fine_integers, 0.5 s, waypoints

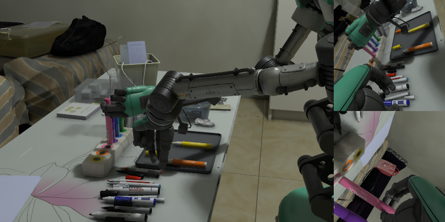R 722 31 616, 89 -43 -14, 43 90 -4, 13, tips 16 34 124, 24 62 125, 6 61 125, -10 43 56, -22 42 51. L 552 251 574, 1 -1 -100, -44 90 -1, 24, tips 14 -27 124, 24 -67 126, 7 -66 125, -10 -40 66, -21 -40 59. Base. Camera 415 1120 1016, 13 -93 -35, -99 -14 0
72195,3146,61603,3558,16925,-3609,1286,1586,3376,12422,2410,6204,12533,572,6122,12536,-1031,4279,5618,-2192,4153,5075,55221,25126,57416,-7159,30554,-143,2438,1445,-2718,12422,2370,-6689,12588,669,-6624,12546,-977,-4015,6610,-2105,-3956,5901,0,0,0

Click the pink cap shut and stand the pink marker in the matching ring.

73223,2576,61321,3538,16956,-3548,0,1628,4265,12183,2345,5791,12410,557,5678,12376,-1066,4226,5584,-2154,4152,5067,55183,25164,57396,-7221,30559,-125,2456,1410,-2753,12429,2373,-6687,12595,672,-6628,12548,-983,-4006,6609,-2077,-3960,5906,2,4,4
